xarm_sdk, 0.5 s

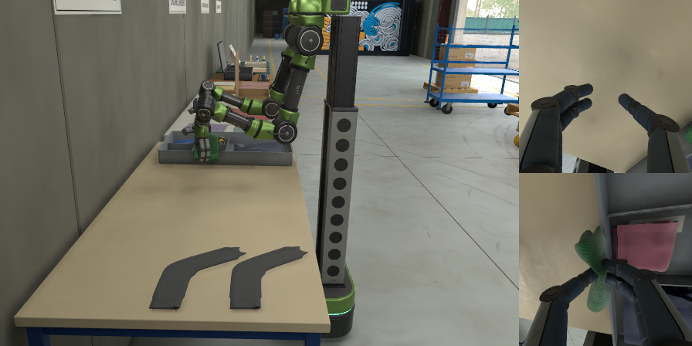R 529 -113 974, 0 20 -98, -2 -98 -20, 2, tips 0 -16 145, 12 3 146, -12 3 146. L 504 256 972, -1 3 -100, 41 -91 -3, 36, tips 0 27 146, 12 -26 146, -12 -27 146. Base. Camera 285 2170 1556, -1 -95 -32, -100 1 2
right.set_servo_cartesian([528.7, -112.6, 974.4, -168.6, 0.0, -1.2])
right.set_gripper_position(15)
right.move_thumb(0.0, -16.4, 144.5)
right.move_index(11.5, 2.6, 145.5)
right.move_middle(-11.5, 3.1, 145.6)
left.set_servo_cartesian([504.1, 256.3, 972.5, -178.1, -0.1, 24.1])
left.set_gripper_position(245)
left.move_thumb(0.0, 27.3, 145.7)
left.move_index(11.5, -25.8, 146.2)
left.move_middle(-11.5, -26.6, 146.5)
base.move(0.0, 0.0, 0.0)

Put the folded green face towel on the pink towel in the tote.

right.set_servo_cartesian([527.6, -167.1, 949.2, -159.8, 0.0, -1.1])
right.set_gripper_position(0)
right.move_thumb(0.0, 11.6, 129.9)
right.move_index(11.5, -17.8, 133.9)
right.move_middle(-11.5, -18.0, 134.0)
left.set_servo_cartesian([504.2, 256.2, 972.5, -178.1, -0.1, 24.1])
left.set_gripper_position(244)
left.move_thumb(0.0, 27.1, 145.7)
left.move_index(11.5, -25.7, 146.3)
left.move_middle(-11.5, -26.4, 146.4)
